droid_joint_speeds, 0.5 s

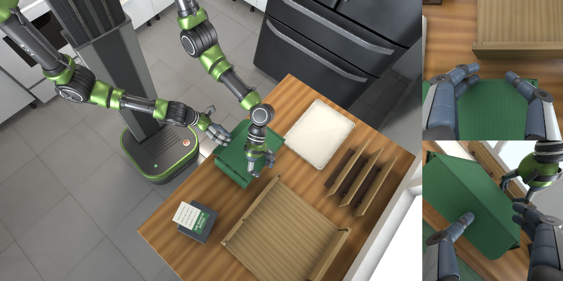R joints -43 0 74 21 -28 33, 513 141 95, 90 34 -27, 43 -56 71, 67, tips 0 -42 146, 12 42 147, -12 42 147. L joints 0 21 60 48 -59 62, 703 158 92, 53 1 -85, 3 -100 0, 45, tips 0 31 145, 12 -31 146, -12 -31 147. Torso joints 817. Base. Camera 778 -176 993, -30 26 -92, 65 76 0

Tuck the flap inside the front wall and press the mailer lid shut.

[-0.28, -0.06, 0.29, -0.78, -0.52, 0.63, 0.28, 0.000, -0.013, -0.003, 0.000, 0.000, 0.000, 0.000, 0.000, 0.000, 0.00, -0.01, 0.01, 0.00, 0.01, 0.00, 0.65, 0.000, 0.000, 0.000, 0.000, 0.000, 0.000, 0.000, 0.000, 0.000, 0.000, 0.000, 0.000, 0.000]
